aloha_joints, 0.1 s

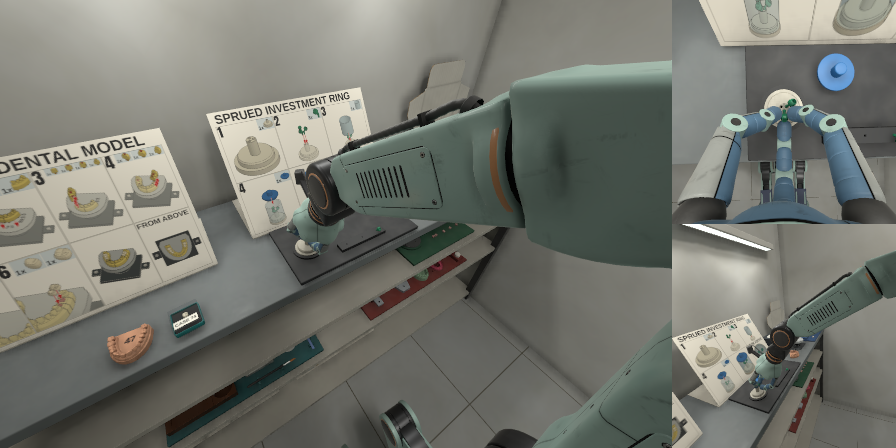R joints 0 -13 121 -3 26 124, 463 -6 62, 53 -3 -85, -44 -86 -25, 8, tips 0 -12 147, 11 7 147, -10 6 146. Torso joints 70. Base. Camera 79 165 462, 64 -40 -66, -53 -85 0
[-0.001, -0.227, 2.120, -0.058, 0.456, 2.159, 0.05, 0.000, -0.012, 0.147, 0.011, 0.007, 0.147, -0.010, 0.006, 0.146, 0.070, 0.000, 0.000, 0.000]

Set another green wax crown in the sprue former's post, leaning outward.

[-0.001, -0.228, 2.120, -0.058, 0.456, 2.159, 0.08, 0.000, -0.014, 0.147, 0.013, 0.008, 0.147, -0.012, 0.007, 0.146, 0.070, 0.000, 0.000, 0.000]
